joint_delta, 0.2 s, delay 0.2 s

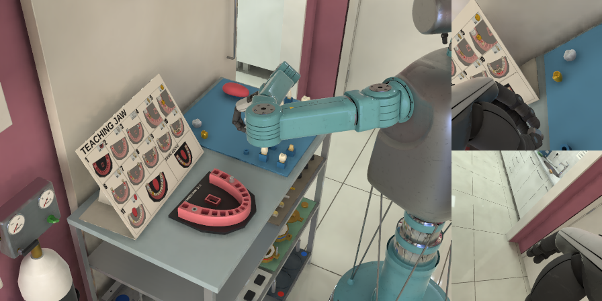R joints 68 74 -28 137 73 -104 61, 400 -330 272, 0 0 -100, 98 -20 0, 96, tips 15 -12 123, 21 106 124, 4 106 125. L joints 84 76 -85 128 49 -99 109, 424 410 115, 0 0 -100, -50 -86 0, 4, tips 16 -38 123, 24 -57 125, 6 -57 124. Torso joints 304. Base. Camera -745 1158 1133, 68 -39 -63, -49 -87 1

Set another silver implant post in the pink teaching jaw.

R503495498501499495502500 L499501499498500503499496t500485494i497509497m499507497 B500502502
